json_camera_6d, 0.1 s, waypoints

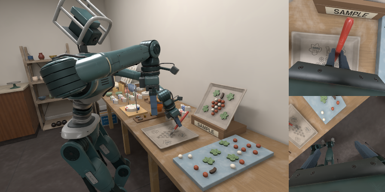R 34 39 647, 8 96 27, 0 27 -96, 110. L 208 169 1023, 47 82 34, 27 24 -93, 13. Base. Camera 528, -8 -96 -27
{"right": {"position": [0.034, 0.039, 0.647], "rotation": [0.997, -0.078, -0.023, -0.001, 0.273, -0.962], "gripper": 0.110}, "left": {"position": [0.208, 0.169, 1.023], "rotation": [0.844, -0.526, 0.106, 0.266, 0.239, -0.934], "gripper": 0.013}, "base": [0.000, 0.000, 0.000]}

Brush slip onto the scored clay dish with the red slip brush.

{"right": {"position": [0.034, 0.038, 0.647], "rotation": [0.997, -0.078, -0.023, -0.001, 0.273, -0.962], "gripper": 0.110}, "left": {"position": [0.206, 0.169, 1.017], "rotation": [0.848, -0.520, 0.104, 0.261, 0.238, -0.936], "gripper": 0.000}, "base": [0.000, -0.001, -0.001]}
